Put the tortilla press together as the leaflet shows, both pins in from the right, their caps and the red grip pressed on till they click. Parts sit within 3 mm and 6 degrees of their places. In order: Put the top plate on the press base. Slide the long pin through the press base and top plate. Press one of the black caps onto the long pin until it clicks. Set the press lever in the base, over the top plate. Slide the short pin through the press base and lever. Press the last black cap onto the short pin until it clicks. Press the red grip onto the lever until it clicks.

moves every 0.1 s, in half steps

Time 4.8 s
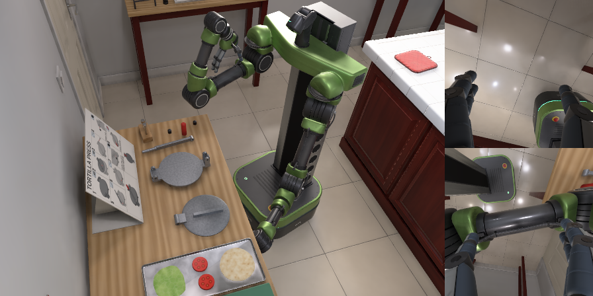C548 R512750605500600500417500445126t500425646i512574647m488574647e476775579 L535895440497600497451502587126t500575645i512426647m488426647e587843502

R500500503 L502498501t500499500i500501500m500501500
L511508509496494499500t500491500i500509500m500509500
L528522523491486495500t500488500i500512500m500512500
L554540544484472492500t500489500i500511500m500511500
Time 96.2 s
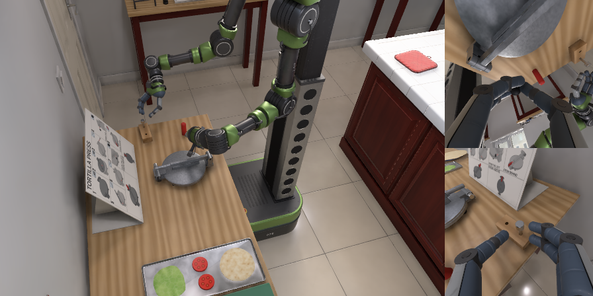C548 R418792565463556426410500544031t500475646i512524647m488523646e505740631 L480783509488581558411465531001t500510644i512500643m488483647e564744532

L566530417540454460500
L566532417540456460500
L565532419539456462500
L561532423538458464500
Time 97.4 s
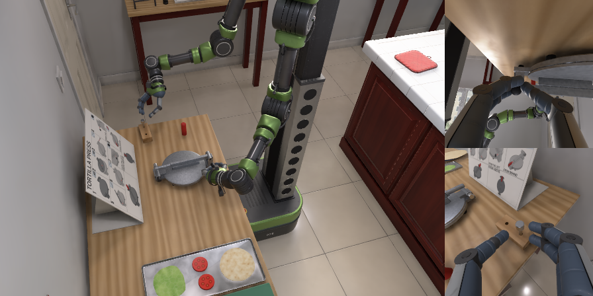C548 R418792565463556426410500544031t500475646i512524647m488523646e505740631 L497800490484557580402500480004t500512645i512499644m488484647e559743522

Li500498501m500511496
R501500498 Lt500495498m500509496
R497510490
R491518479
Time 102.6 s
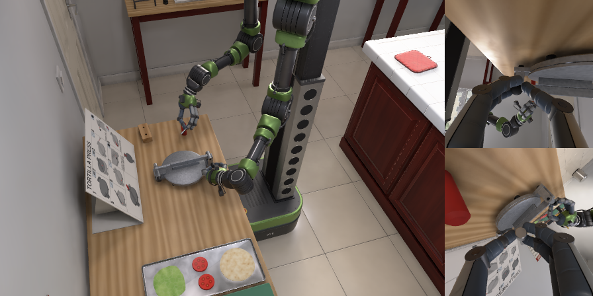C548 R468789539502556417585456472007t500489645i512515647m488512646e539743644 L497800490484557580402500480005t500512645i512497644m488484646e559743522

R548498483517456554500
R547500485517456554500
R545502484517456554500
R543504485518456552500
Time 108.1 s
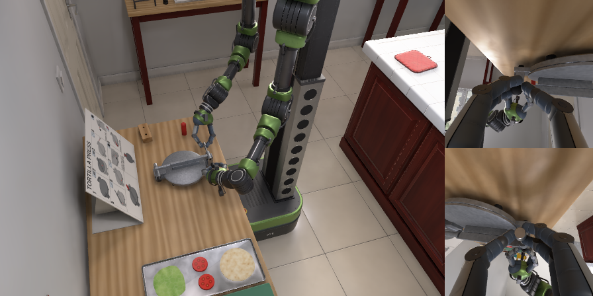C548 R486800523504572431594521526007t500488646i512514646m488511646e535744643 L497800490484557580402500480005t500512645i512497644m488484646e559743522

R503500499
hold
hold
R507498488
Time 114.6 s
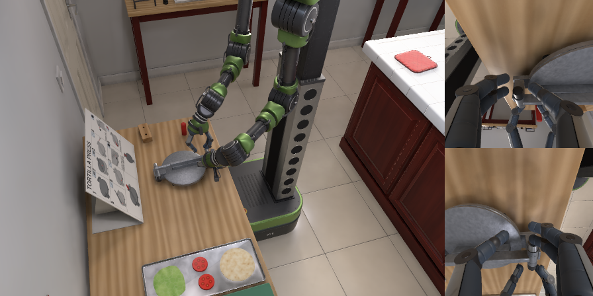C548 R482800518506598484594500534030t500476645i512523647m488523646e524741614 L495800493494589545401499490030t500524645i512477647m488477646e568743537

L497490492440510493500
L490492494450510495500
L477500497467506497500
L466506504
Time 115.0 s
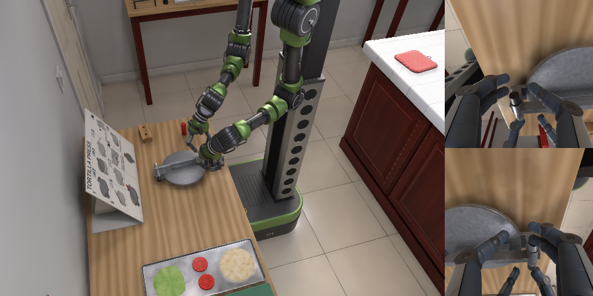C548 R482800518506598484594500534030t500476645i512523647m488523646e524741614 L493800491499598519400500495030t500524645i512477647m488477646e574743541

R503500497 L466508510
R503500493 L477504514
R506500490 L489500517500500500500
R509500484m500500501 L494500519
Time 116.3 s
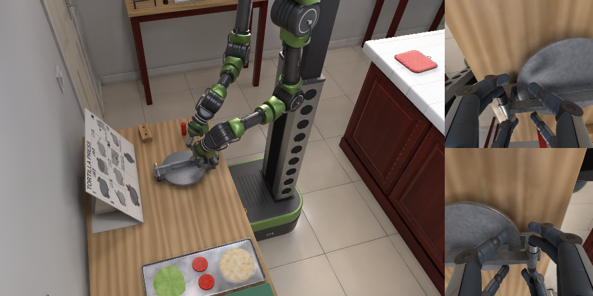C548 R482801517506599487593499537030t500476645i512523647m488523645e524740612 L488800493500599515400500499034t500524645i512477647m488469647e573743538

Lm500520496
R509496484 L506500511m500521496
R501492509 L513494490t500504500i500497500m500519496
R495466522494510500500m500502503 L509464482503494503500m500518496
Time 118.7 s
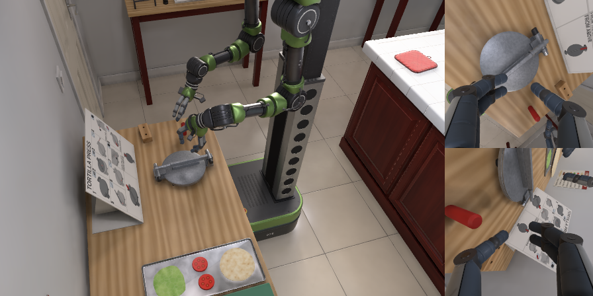C548 R455783551458545421497413451032t500475645i512524647m488524647e541743645 L470773500465594501415468541037t500528645i512474647m488474646e575743539

R470492537465570464500 L460460534484528528500
R469490539466570462500 L463460537486526529500
R469492539466570460500 L458454546484530534500
R469490539466570460500 L452442560480534544500
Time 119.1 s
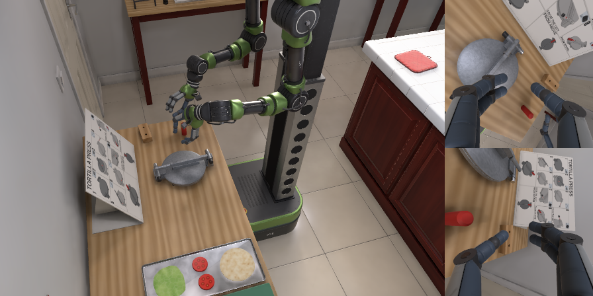C548 R450782557440542432466410474032t500475645i512524647m488524647e543743646 L464767505451587500427460556037t500528645i512474647m488474646e577743538

R466490540467570459500 L447432573475538552500
R466488540465568458500 L447428584475540557500
R467488538465568458500 L450426587476538559500
R467490538467568459500 L458430589478534560500
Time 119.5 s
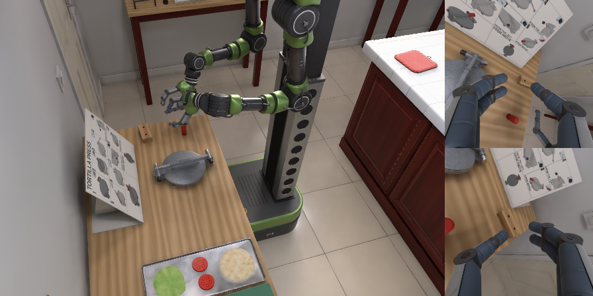C548 R443780565426548454439422517032t500475645i512524647m488524647e543743645 L453753520424565503461451578037t500528645i512474647m488474646e580742538

R465490538467568459500 L465436587480530559500
R465488538467568459500 L474446586484526556500
R463488539465568458500 L479456584485522554500
R463488539465568458500 L487470585485516554500
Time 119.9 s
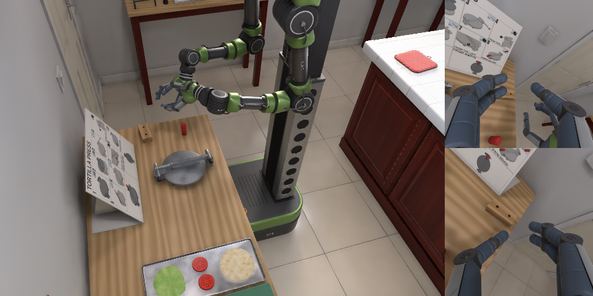C548 R436779572424560474437445555032t500475645i512524647m488524647e541743642 L447744535408538510489451587037t500528645i512474647m488474646e583742536

R463488539465568458500 L493484586485512554500
R463486539467570459500 L502510581486506550500
R465488540467570459500 L511538574485500543500
R463488539467568459500 L524572559483494532500
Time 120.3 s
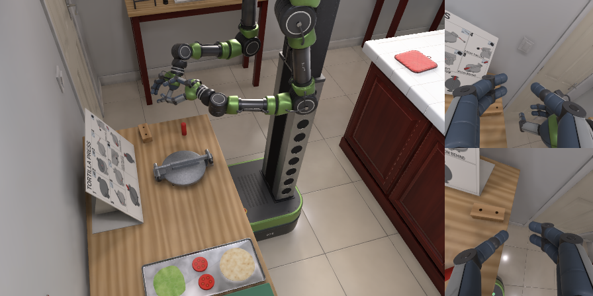C548 R430777579434574490457473586032t500475645i512524647m488524647e536744638 L447746549401512510504458591037t500528645i512474647m488474646e587741532

R465488540467566459500 L534600548480490522500
R468488537472558463500 L545624538476488512500
R473490530476550469500 L555640529473488502500
R480492522483538478500 L563648519469490496500
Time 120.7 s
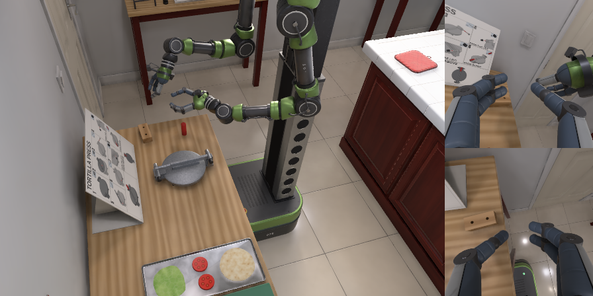C548 R424776585449586496485495599032t500475645i512524647m488524647e529744635 L455767555400506502500471596037t500528645i512474647m488474646e590740528

R488494514488526487500 L568652513467490491500
R496498509494514493500 L573648506466492488500
R500498504 L577644501467494485500
L570624498471496486500
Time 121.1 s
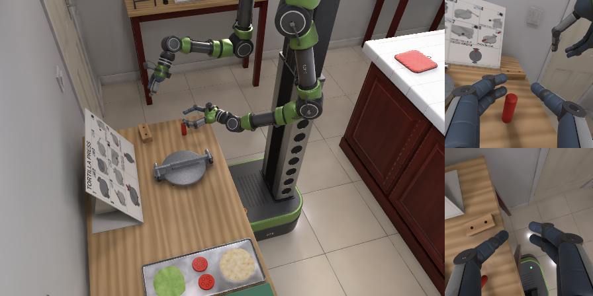C548 R423776586453588497494500600032t500475645i512524647m488524647e528744635 L467793556401513496494490599037t500528645i512474647m488474646e592739524

L556600499475498488500
L537564500
L519532501491500494500
L508510501
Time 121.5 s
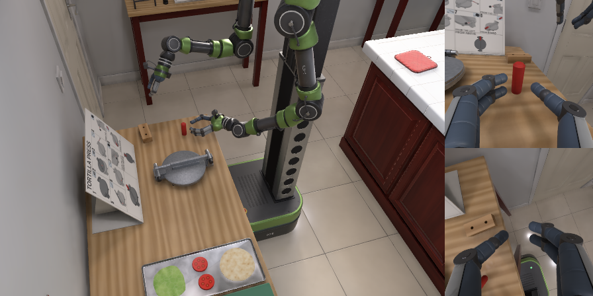C548 R423775586453588497494500600032t500475645i512524647m488524647e528744635 L473804555402517494493500600037t500528645i512474647m488474646e592739522

hold
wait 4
R503498499
hold
hold
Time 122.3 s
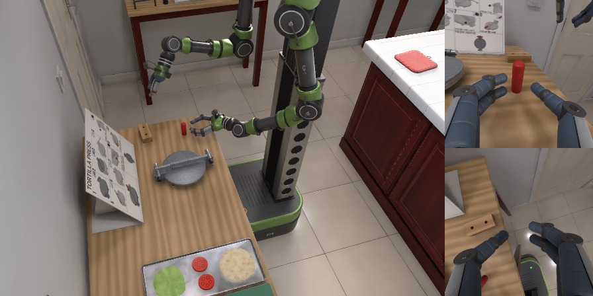C548 R423775586453588497493500600032t500475645i512524647m488524647e528744635 L473804555402518494494500600037t500528645i512474647m488474646e592739522

hold
R524492495500496500500
R549482485500494500500
R580470474500490500500
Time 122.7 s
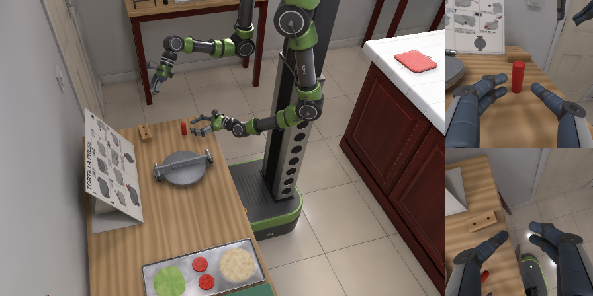C548 R428774584453588496491500600032t500475645i512524647m488524647e529744635 L473804555402518494494500600037t500528645i512474647m488474646e592739522

R602462466500486500500
R615458460500484500500
R621456458500484500500
R618456459498484499500
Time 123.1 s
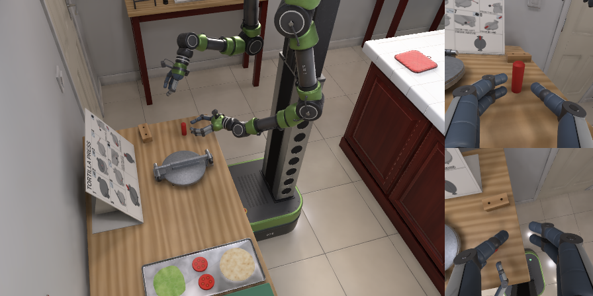C548 R447767577453588492483499598032t500475645i512524647m488524647e539743640 L473804555402518494494500600037t500528645i512474647m488474646e592739522

R610458463498484499500
R590466470498486499500
R567474478500490500500
R539486488
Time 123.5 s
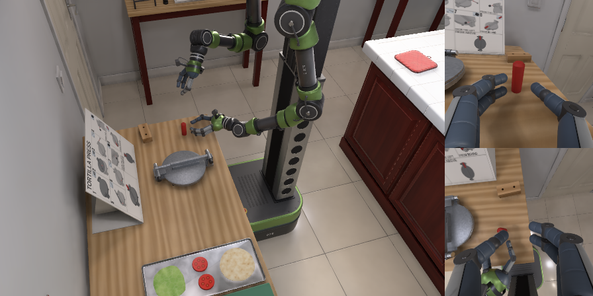C548 R461762572454588489476500597032t500475645i512524647m488524647e545742647 L473804555402518494494500600037t500528645i512474647m488474646e592739522

hold
hold
hold
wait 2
L484508498
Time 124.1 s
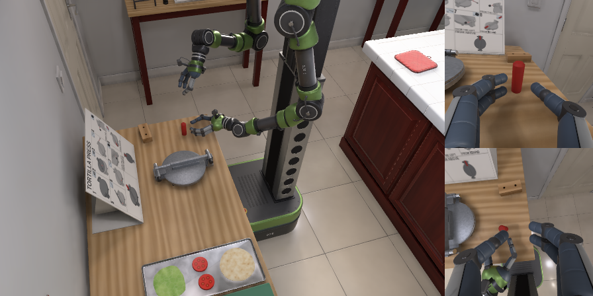C548 R463761572454588488475500597032t500475645i512524647m488524647e545742648 L473804555402518494494500600037t500528645i512474647m488474646e592739522

L467514495
L455520493
L455520493t500496500i500504500m500504500
L460518497i500505500
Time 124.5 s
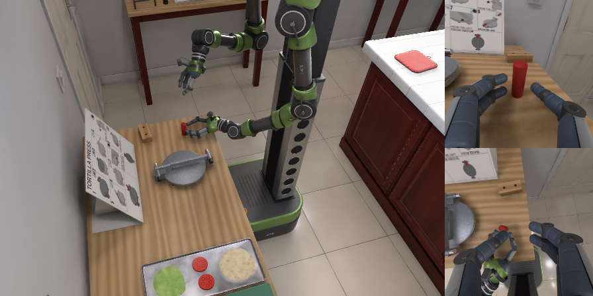C548 R463761572454588488475500597032t500475645i512524647m488524647e545742648 L467807554402517494494500600036t500527645i512474647m488475646e586741525

L468514498t500495500i500505500m500504500
L481508499t500495500i500505500m500504500
Lt500496500i500505500m500504500
Lt500496500i500505500m500504500
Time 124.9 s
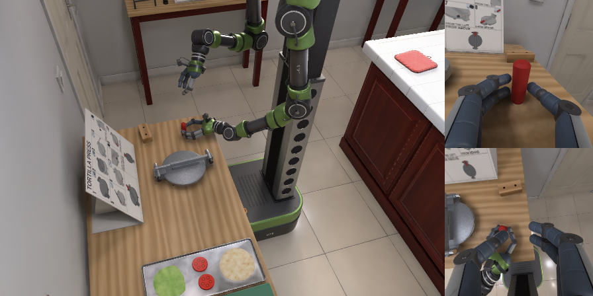C548 R463761572454588488475500597032t500475645i512524647m488524647e545742648 L462809554402517494494500600024t500521645i512481647m488480646e581742527

Lt500496500i500505500m500504500
Lt500495500i500505500m500504500
L502500501499500502500t500499500i500501500m500499500
Lt500494498i500505498m500504499
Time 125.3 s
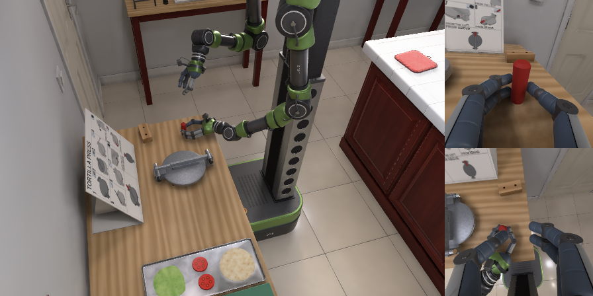C548 R463761572454588488475500597032t500475645i512524647m488524647e545742648 L462809554402517494494500600020t500519646i512483647m488482647e581742527

Lt500488495i500510496m500509497
Lt500484493i500513495m500512496
hold
Lt500485494i500514495m500512496
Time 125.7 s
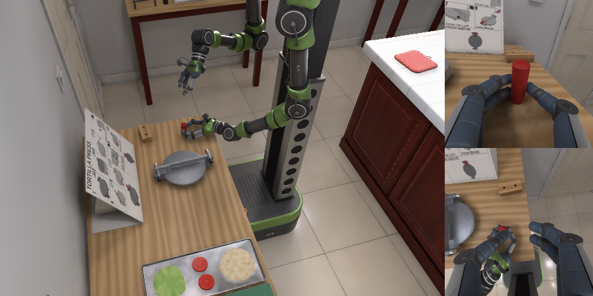C548 R463761572454588488475500597032t500475645i512524647m488524647e545742648 L462809554402517494494500600017t500517645i512483647m488483646e581742527

L500496500
L501474498501498498500
L498452495502498496500
L494442487501498492500
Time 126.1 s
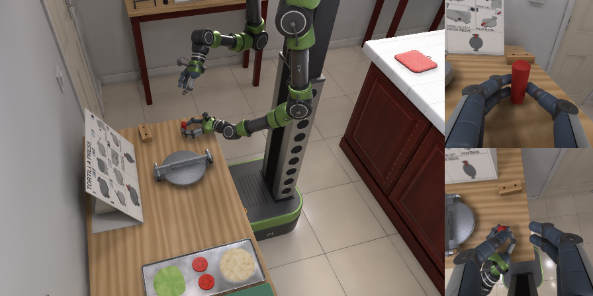C548 R463761572454588488475500597032t500475645i512524647m488524647e545742648 L462807554402517493493500600017t500517645i512484647m488483646e584741526

L488448476502498486500
L483462467501496481500
L479474461503494477500
L477484456504494474500
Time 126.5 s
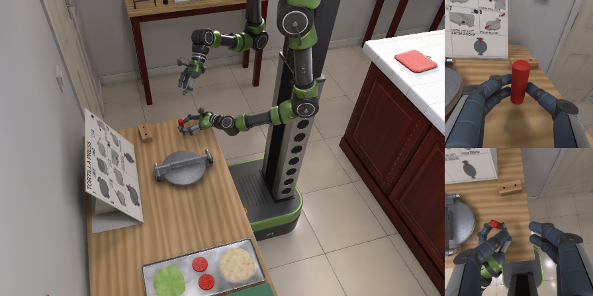C548 R463761572454588488475500597032t500475645i512524647m488524647e545742648 L459798549404527492491500600017t500517645i512484647m488483646e588740528

L476488453503492471500
L473490448504492469500
R503500497m500499500 L472490446503492467500
R516508481500496500500t500504499i500497499m500496499 L467488437505492461500
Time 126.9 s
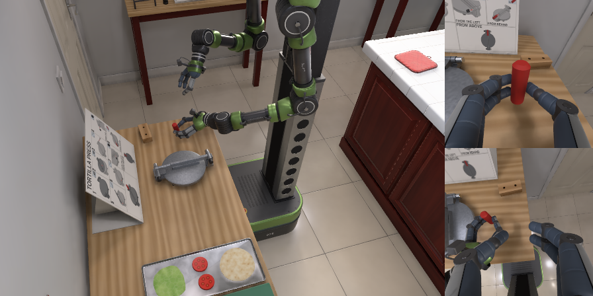C548 R463761572454588488475500597032t500475645i512524647m488524647e545742648 L455797541411544489487499599017t500517645i512484647m488483646e587741531

R529520460500492500500t500501500i500499500m500499500 L462488429505490457500
R547536433500488500500t500505499i500496499m500496499 L455486415506488448500
R559548414500486500500t500499500i500500501m500501500 L449484402505486439500
R568554400500484500500 L443482391505484433500
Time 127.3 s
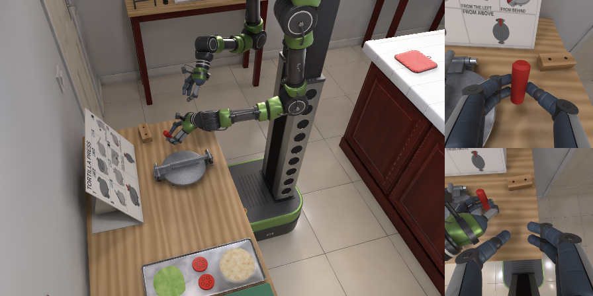C548 R468765564454588486471499596026t500478645i512522646m488521646e543742649 L449795529424564487483500598017t500517645i512484647m488483646e575743533

R572556396498482499500t500498501 L440480383507482429500
R573556394498482499500i500501500 L437480379508482428500
R575558394498482499500 L437480379508482428500
R575558394498482499500 L437480384508482428500
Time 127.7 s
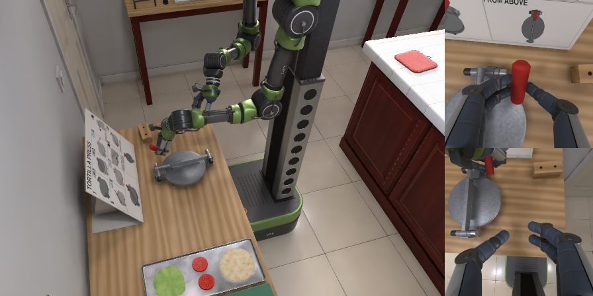C548 R481776544456588482460499592030t500476646i512523647m488523646e537743646 L437793507462591484473505596017t500517645i512484647m488483646e545742525

R575558394498480499500 L441482390508484432500
R575556394498480499500 L448494405506486442500
R575556394500480500500 L460512423504490454500
R575556394501482498500 L476532453503494471500t500486495m500513495
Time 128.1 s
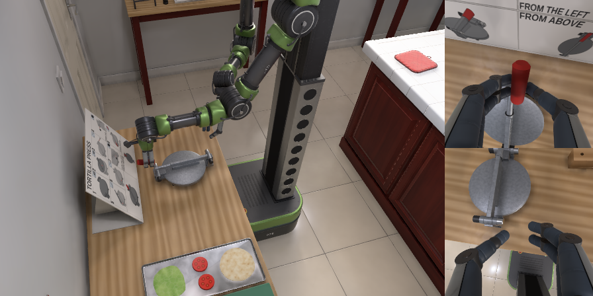C548 R493786525458588477450499587030t500476646i512523647m488523646e532744636 L428793489498599487468512594017t500517645i512484647m488483646e515728512

R574558398499482497500 L491542479502498486500
R563562413498484499500 L500534496
R549568433498488499500
R529566460
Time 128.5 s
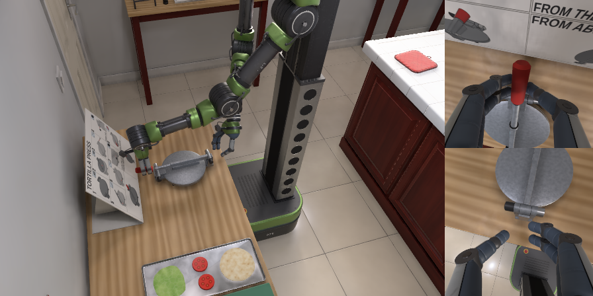C548 R505797509461588474442499582030t500476646i512523647m488523646e530743624 L427799486505599488468513594017t500517645i512484647m488483646e508723508

R514558482
R503538497
hold
hold
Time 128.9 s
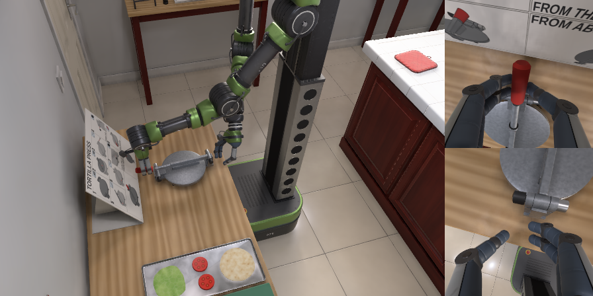C548 R506805507461588473442499581030t500476646i512523647m488523646e530742621 L427799486505599487468513594017t500517645i512484647m488483646e508723508

L503498503
hold
L504500502499500497500
R499500502 L504502502500498494500
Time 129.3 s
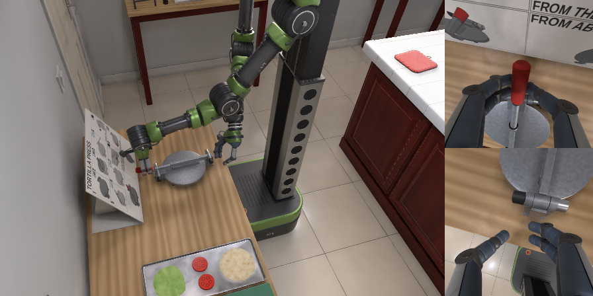C548 R506805507462588473442500581030t500476646i512523647m488523646e530742621 L427799486505599487468513594017t500517645i512484647m488483646e508723508

R496498500 L506504500502496490500
R492498499 L510502502
R490498498 L514502503
R492498499500498500500 L515500506502500496500
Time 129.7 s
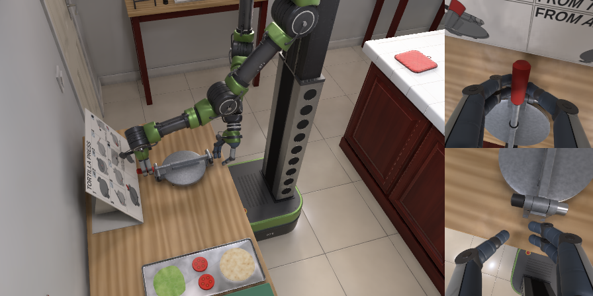C548 R505805506462588473442500581030t500476646i512523647m488523646e530742620 L428800486510599488467514593017t500517645i512484647m488483646e507721508

R494498500 L515500506502500494500
R496496500 L517500507504500491500
R497498501 L517500507503500488500
L519500508503500486500
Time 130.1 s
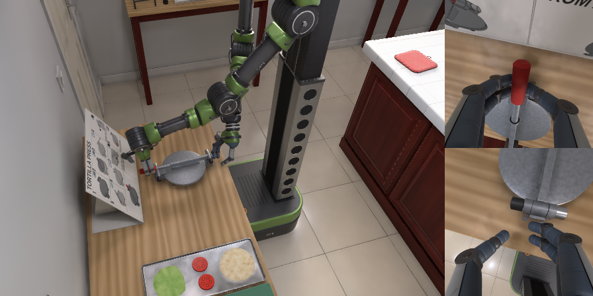C548 R504805506462588473441500581030t500476646i512523647m488523646e529742620 L431801487514599490468514594017t500518645i512484647m488484646e506721507

L519500508503500486500
L515500506
L509500506502500494500
L505498504
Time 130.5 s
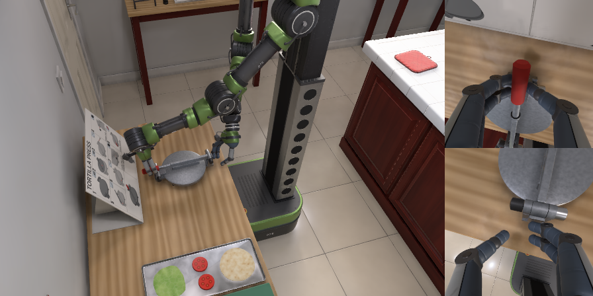C548 R503805506462588473441500581030t500476646i512523647m488523646e529742620 L433801488520598492469514594017t500518645i512484647m488484646e505719507

hold
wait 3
R501498503 L501498503
L500498504
hold
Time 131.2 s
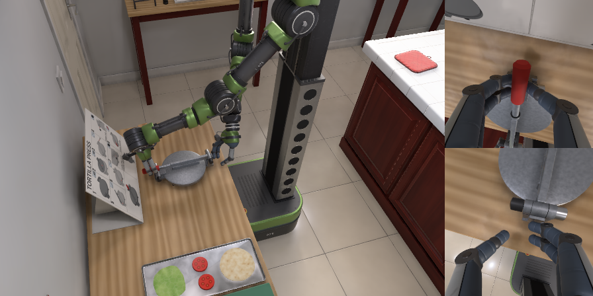C548 R503805506462588473441500581030t500476646i512523647m488523646e529742620 L433801488521598492469514594017t500518645i512484647m488483646e504719507

hold
hold
L513500505501500498500
L525502508502500494500
L539502511
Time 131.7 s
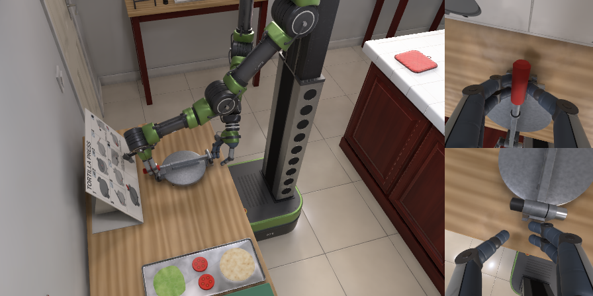C548 R503805506462588473441500581030t500476646i512523647m488523646e529742620 L435801489522597493469514594017t500518645i512484647m488483646e505720507

R501498503 L543500511502498496500
L545500512
L540504512t500489496i500510496m500509497
L527502509t500496499i500503499m500503499
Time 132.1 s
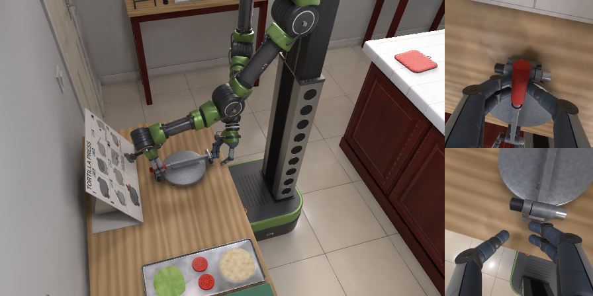C548 R503805506462588473441500581030t500476646i512523647m488523646e529742620 L441801490523597494468513594017t500518645i512485646m488483646e512726509

Lt500501500i500499500m500499500
L505500504t500502500i500498500m500498500
Lt500503500i500497500m500497500
Lt500504500i500495500m500496500
